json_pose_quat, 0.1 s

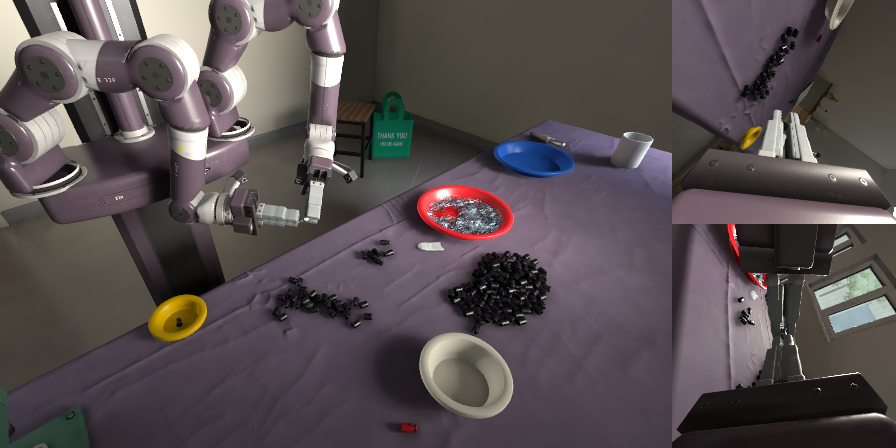R 362 175 880, 68 72 -11, 24 -8 97, 3. L 380 212 879, 65 -62 -44, 52 -5 85, 11. Camera 884 -120 1313, -62 49 -61, 63 78 -2
{"right": {"position": [0.362, 0.175, 0.880], "rotation": [0.173, 0.354, 0.654, 0.646], "gripper": 0.003}, "left": {"position": [0.380, 0.212, 0.879], "rotation": [0.515, 0.713, 0.458, 0.127], "gripper": 0.011}}

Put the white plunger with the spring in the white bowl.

{"right": {"position": [0.362, 0.177, 0.880], "rotation": [0.172, 0.354, 0.655, 0.645], "gripper": 0.000}, "left": {"position": [0.381, 0.212, 0.879], "gripper": 0.000}}
